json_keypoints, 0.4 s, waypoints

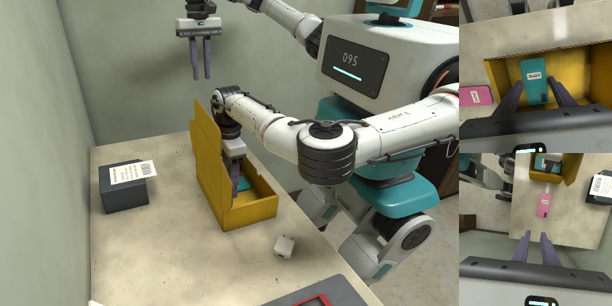R 410 -345 245, -1 9 -100, 100 5 0, 26. L 416 -66 16, 0 0 -100, -5 100 0, 68. Base. Camera 627 540 540, -28 -79 -54, -95 33 1
{"right": {"points": [410.9, -355.4, 364.9, 387.5, -345.9, 245.4, 433.1, -343.4, 245.4]}, "left": {"points": [415.8, -66.2, 135.8, 413.4, -21.7, 15.9, 418.0, -110.1, 15.6]}, "base": [0.0, 0.0, 0.000]}

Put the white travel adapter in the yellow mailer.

{"right": {"points": [410.9, -355.6, 364.8, 387.5, -346.1, 245.3, 433.1, -343.6, 245.3]}, "left": {"points": [413.6, -63.2, 202.8, 412.1, -18.9, 82.8, 417.4, -107.2, 82.7]}}
